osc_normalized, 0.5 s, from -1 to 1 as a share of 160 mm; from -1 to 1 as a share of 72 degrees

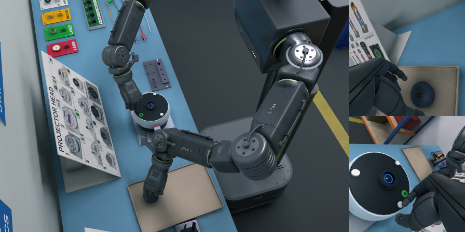R 522 0 110, 13 -2 -99, -38 92 -7, 8, tips 12 24 104, 13 51 105, 5 37 62, -8 34 55, -18 33 50. L 535 299 53, 0 0 -100, -64 -77 0, 41, tips 12 -3 105, 13 -76 105, 5 -37 62, -8 -33 56, -18 -33 50. Base. Camera 598 774 1202, -15 -53 -83, -96 28 0

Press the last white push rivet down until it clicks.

[-0.011, -0.040, 0.153, 0.003, 0.002, -0.004, 0.64, 0.000, 0.000, 0.000, -0.001, 0.024, 0.004, 0.000, 0.000, 0.000, 0.000, 0.000, 0.000, 0.000, 0.000, 0.000, 0.006, -0.002, -0.004, 0.000, 0.000, 0.000, -0.03, 0.000, 0.000, 0.000, 0.000, 0.000, 0.000, 0.000, 0.000, 0.000, 0.000, 0.000, 0.000, 0.000, 0.000, 0.000, 0.000, 0.000, 0.000]
